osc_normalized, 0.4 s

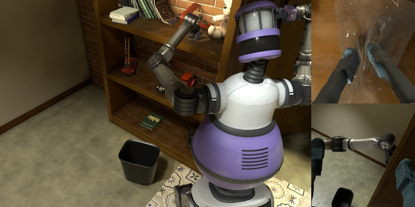R 334 -153 1383, 31 95 -7, 95 -31 -2, 100. L 687 49 1118, 59 -32 -74, -48 -88 0, 13. Camera -708 502 1738, 77 -12 -62, -14 -99 2

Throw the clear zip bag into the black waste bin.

[0.000, 0.000, 0.000, 0.000, 0.000, 0.000, -1.00, -0.001, -0.001, -0.003, -0.002, -0.008, -0.003, 1.00]
